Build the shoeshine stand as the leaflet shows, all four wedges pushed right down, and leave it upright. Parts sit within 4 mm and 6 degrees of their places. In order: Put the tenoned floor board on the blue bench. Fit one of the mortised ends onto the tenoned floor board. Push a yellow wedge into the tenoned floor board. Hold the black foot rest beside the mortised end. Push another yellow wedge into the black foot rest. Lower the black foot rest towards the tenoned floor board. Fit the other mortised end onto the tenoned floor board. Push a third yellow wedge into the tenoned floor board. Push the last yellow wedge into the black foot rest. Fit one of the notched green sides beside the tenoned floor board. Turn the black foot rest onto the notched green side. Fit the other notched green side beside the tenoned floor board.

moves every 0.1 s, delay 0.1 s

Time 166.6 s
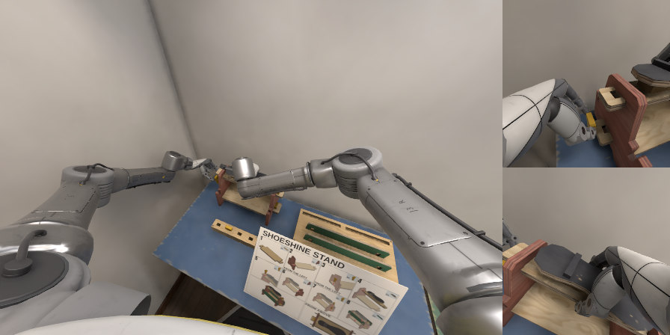C545 R499656384487599506542500591052t513516634i525584635m506584635r489585631e570574319 L455670403553581477459500409016t515472634i517428636m507452570r489454562e395589320

Rt500531493 Lt499497499m499500503r500501503
Rt500531493 Lt499496499m499501503
Rt500531493 Lt500493499i501507499
Rt500531493 L501498498t500490498i501510498m500500499r500499498
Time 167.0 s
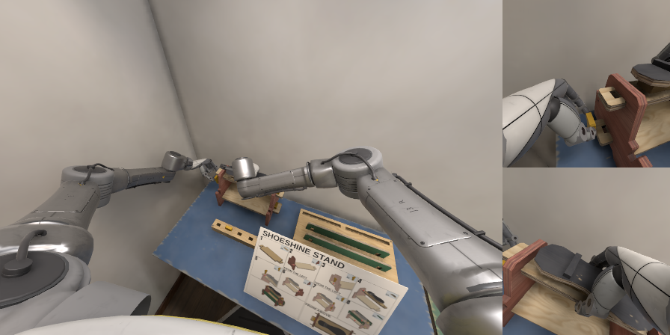C545 R499656384487599506542500591052t513516634i525584635m506584635r489585631e570574319 L456670403553581477459500409016t515473634i516428635m507453574r489456566e395589320

Rt500531493 Lt499489498m500500497r500499497
Rt500531493 Lt499491498
Rt500531493 Lt499492498i501509498m500500497r500499497
Rt500531493 L505499496t499493499i501507499m500499498
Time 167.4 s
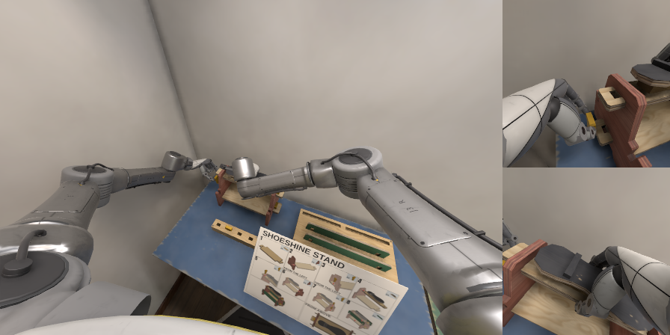C545 R499656384487599506542500591052t513516634i525584635m506584635r489585631e570574319 L456670403553581477459500409015t515472634i516428636m507453572r489455563e395589320

Rt500531493 L513500493t499494499i501506499r500500499
Rt500531493 L519501490t499495499i501505499m500499501r500501501
Rt500531493 L522502489499500500500t499496499i500504499m500500502r500501503
Rt500531493 L518503490t499497499i500503499m500500504r500501503
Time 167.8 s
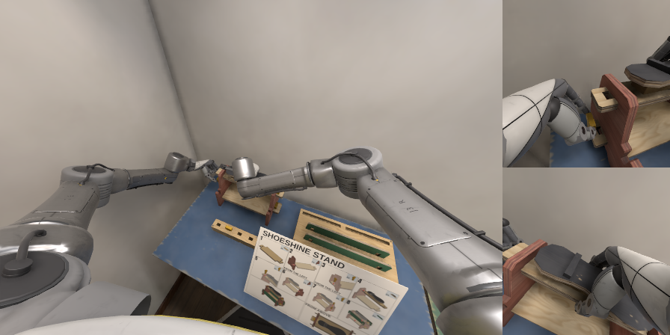C545 R499656384487599506542500591052t513516634i525584635m506584635r489585631e570574319 L460671401553582477459500409016t515472634i517428636m507452570r489455562e395589320

Rt500531493 L511503494t499498499m500501504r500501504
Rt500531493 L505503497t499498499i500503499m500500504
Rt500531493 L502503498t500495499i501505499r500500502
Rt500531493 L501504498501499501500t500491498i501508498m500499500r500500499
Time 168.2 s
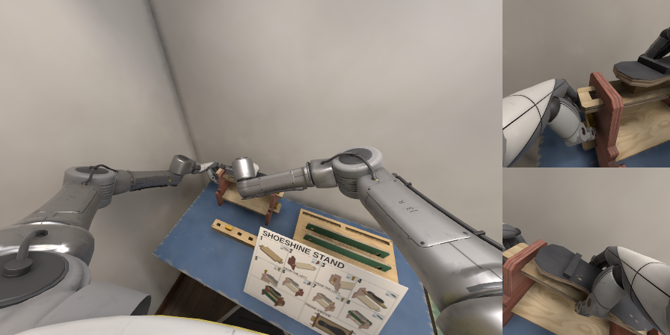C545 R499656384487599506542500591052t513516634i525584635m506584635r489585631e570574319 L465673399553581476459499409016t515473634i516428635m507453574r489456566e396590320

Rt500531493 L501503498501499502500t500488498i501511498m500500497r500499497
Rt500531493 L502504498501500503500t500488497i501511497
Rt500531493 L502505498502500503500t500489498m500500497r500499497
Rt500531493 L502507498502500503500t500491498i502510498m500500497r500499497
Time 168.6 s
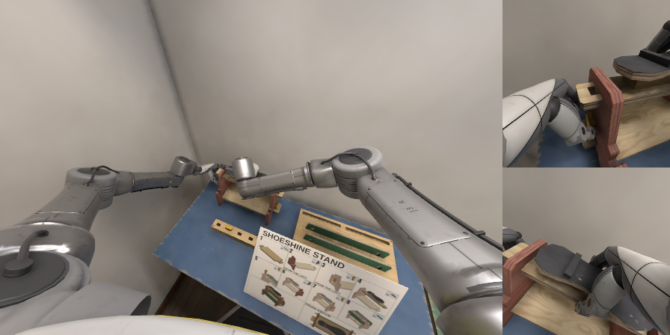C545 R499656384487599506542500591052t513516634i525584635m506584635r489585631e570574319 L465675399551583477460499408015t515472634i516428636m507453573r489455564e396590320

Rt500531493 L502508498502500503500t499492498i501508498m500500497
Rt500531493 L502508498501500503500t500492498m500499497r500499498
Rt500531493 L501507498t499493499i500507499m500499499
Rt500531493 L501506499501500501500t500493499r500500501
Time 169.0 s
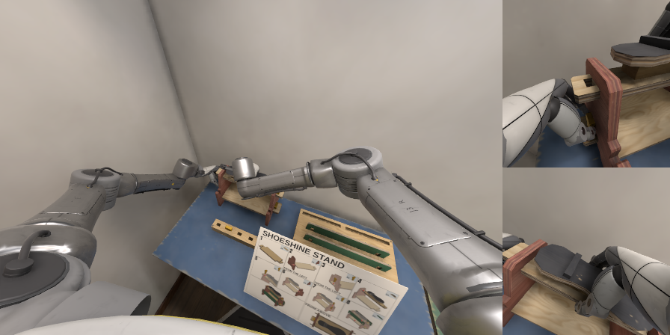C545 R499656384487599506542500591052t513516634i525584635m506584635r489585631e570574319 L466679399548585479460500408016t515472634i516428635m507452569r489454561e397592320

Rt500531493 L501506498t499493499m500500501
Rt500531493 L501504498t499494499i501506499m500500502
Rt500531493 L500502498t499496499i501505499m500501503r500501502
Rt501531493 L500502498t499497499i501503499m500501503r500501503
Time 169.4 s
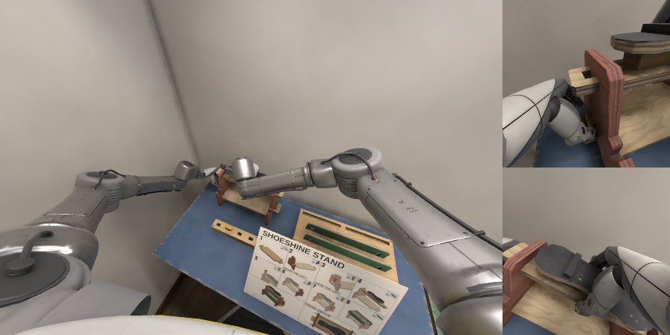C545 R499656384487599506542500591052t513516634i525584635m506584635r489585631e570574319 L466682399547586479460500408016t515472634i516428636m507452569r489454562e399594320

Rt501531493 Lt499497499m500501504r500501503
Rt501531493 Lt499498499i500502499m500500504r500501503
Rt501531493 Lt499496499i500504499r500501503
Rt501531493 Lt500492499i501508498m500500501r500500501
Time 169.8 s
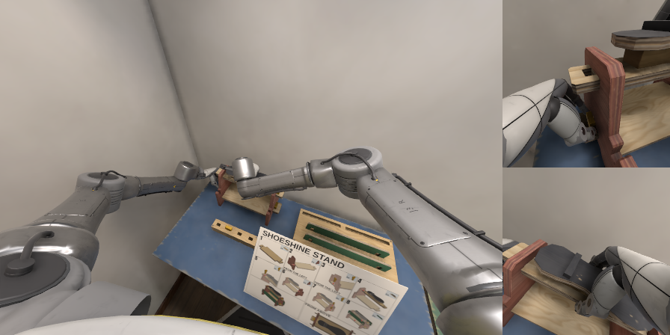C545 R499656384487599506542500591052t513516634i525584635m506584635r489585631e570574319 L465683399547586479460500408016t515472634i517427636m507453574r489455565e399595320

Rt501531493 Lt500492499m500500498r500499498
Rt501531493 L501499499t500497500i500503500m500500499r500500499
Rt501531493 Lt500501500i500499500
Rt501531493 Li500499500m500500501
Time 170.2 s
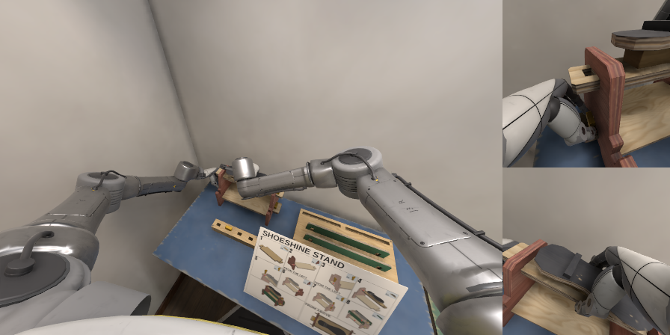C545 R499656384487599506542500591052t513516634i525584635m506584635r489585631e570574319 L465683399547586479460500408016t515472634i517428635m507453574r489455565e399595320

Rt501531493 Lt500502500i500498500
Rt501531493 L500499498
Rt501531493 Lt499504500i500497500
Rt501531493 Lt499505500
Rt501531493
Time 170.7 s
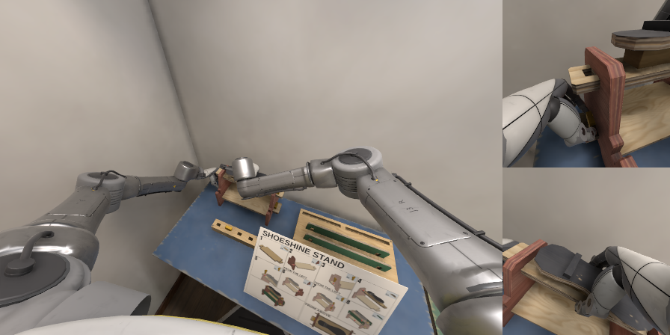C545 R499656384487599506542500591052t513516634i525584635m506584635r489585631e570574319 L465683399547586479460500408019t515474634i517424636m507453574r489456566e399595320

Rt501531493 Lt499505500
Rt501531493
Rt501531493 L499496499t499504500
Rt501531493 L497493500
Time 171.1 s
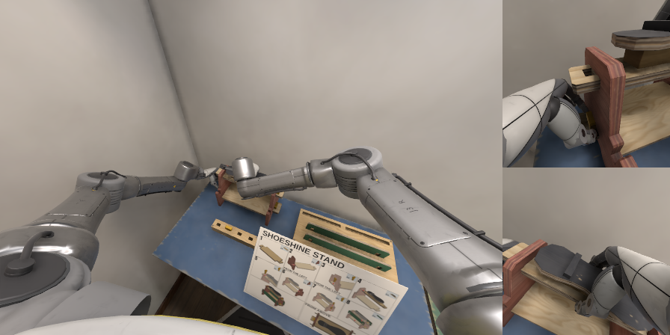C545 R499656384487599506542500591052t513516634i525584635m506584635r489585631e570574319 L465683399547586479460500408024t514478634i517423636m507453575r489456566e399595320

Rt501531493 L493486502t500499500i500499500m500500502r500500502
Rt501531493 L489479503m500500504r500501504
Rt501531493 L486476497501496498500t501497501m500500504
Rt501531493 L484477488501490496500m500500503r500500503
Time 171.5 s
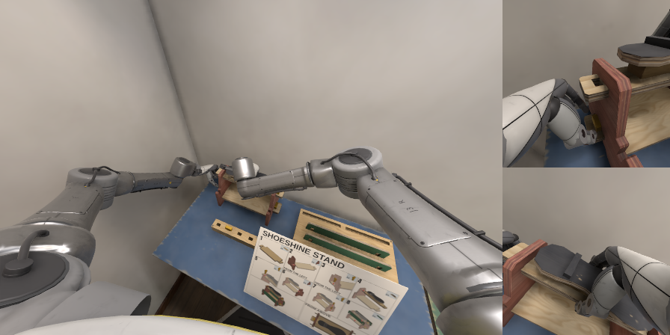C545 R499656384487599506542500591052t513516634i525584635m506584635r489585631e570574319 L461676400547586480461500408024t514478634i517422636m507453577r489457569e396591320

Rt501531493 L487483478502486494500t500499500
Rt501531493 L492489472503485493500m499500501
Rt501531493 L495492469503484492500r500500501
Rt501531493 L496492470502484492500
